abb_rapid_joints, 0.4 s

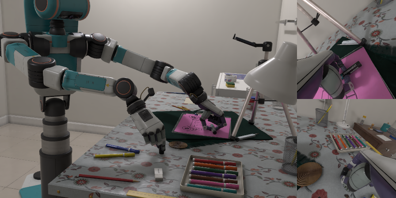R joints 87 -4 -86 45 56 -48 65, 735 153 777, 0 34 -94, 100 0 0, 0, tips 16 38 121, 15 64 122, 7 32 72, -8 28 65, -17 31 57. L joints 64 54 -54 78 33 -82 76, 641 471 754, 1 1 -100, -55 -83 -1, 0, tips 18 -35 104, 19 -59 104, 7 -32 70, -8 -28 65, -17 -31 57. Torso joints 263. Camera 1582 -412 1167, -83 50 -22, 51 86 4
T_ROB_R: MoveAbsJ [86.9,-3.5,-86.1,45.4,56.3,-48.3,65.0], vmax, fine, tool0;
T_ROB_R: g_MoveTo 0.0;
T_ROB_R: Set_thumb [15.6,38.2,121.2];
T_ROB_R: Set_index [15.5,64.1,122.4];
T_ROB_R: Set_middle [6.7,31.7,71.9];
T_ROB_R: Set_ring [-7.9,28.4,64.7];
T_ROB_R: Set_little [-17.1,30.7,56.6];
T_ROB_L: MoveAbsJ [64.0,54.0,-54.1,78.4,33.2,-81.9,76.2], vmax, fine, tool0;
T_ROB_L: g_MoveTo 0.0;
T_ROB_L: Set_thumb [17.8,-34.6,104.2];
T_ROB_L: Set_index [18.7,-59.2,103.8];
T_ROB_L: Set_middle [6.7,-32.4,70.1];
T_ROB_L: Set_ring [-8.0,-28.3,64.7];
T_ROB_L: Set_little [-17.1,-31.0,56.6];
Set_torso [263.1];

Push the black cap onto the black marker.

T_ROB_R: MoveAbsJ [88.2,-1.5,-85.7,50.1,54.9,-50.4,68.1], vmax, fine, tool0;
T_ROB_R: g_MoveTo 0.4;
T_ROB_R: Set_thumb [18.8,64.4,108.0];
T_ROB_R: Set_index [20.4,36.5,112.7];
T_ROB_R: Set_middle [6.6,32.2,70.3];
T_ROB_R: Set_ring [-8.1,28.5,63.4];
T_ROB_R: Set_little [-16.7,30.8,57.5];
T_ROB_L: MoveAbsJ [65.5,53.8,-53.4,79.4,34.2,-85.3,75.9], vmax, fine, tool0;
T_ROB_L: Set_thumb [19.7,-49.8,94.5];
T_ROB_L: Set_index [22.3,-43.8,93.5];
T_ROB_L: Set_middle [6.6,-32.1,70.5];
T_ROB_L: Set_ring [-8.1,-28.2,63.8];
T_ROB_L: Set_little [-16.7,-31.0,57.3];
